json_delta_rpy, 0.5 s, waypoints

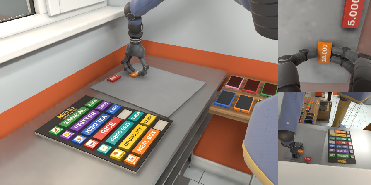R 108 -1128 19, 1 0 -100, 58 -81 0, 38, tips 0 -31 159, 15 29 160, -15 29 160. Base. Camera 494 177 661, -26 -83 -49, -95 30 0

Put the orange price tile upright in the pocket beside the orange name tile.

{"arm": {"position": {"x": -0.1, "y": 0.0, "z": 0.0}, "grip": 0.11, "thumb": {"thumb_x": 0.0, "thumb_y": 4.1, "thumb_z": -1.4}, "index": {"index_x": 0.0, "index_y": -3.1, "index_z": -0.7}, "middle": {"middle_x": 0.0, "middle_y": -3.3, "middle_z": -0.8}}}
